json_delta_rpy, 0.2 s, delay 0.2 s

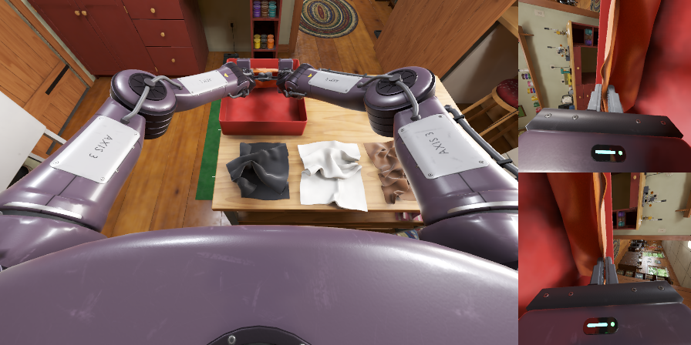R 835 -87 115, 91 2 -41, 41 1 91, 3. L 833 64 117, 91 2 -41, -41 -1 -91, 11. Base. Head 0 63. Camera 111 10 607, 46 -1 -89, 0 -100 1

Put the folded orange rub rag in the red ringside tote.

{"right": {"position": {"x": -5.5, "y": 0.1, "z": -8.3}, "rotation": {"roll": 0.0, "pitch": 2.0, "yaw": 0.0}}, "left": {"position": {"x": -5.2, "y": 0.1, "z": -8.0}, "rotation": {"roll": -0.1, "pitch": 1.9, "yaw": 0.0}, "grip": 0.07}}
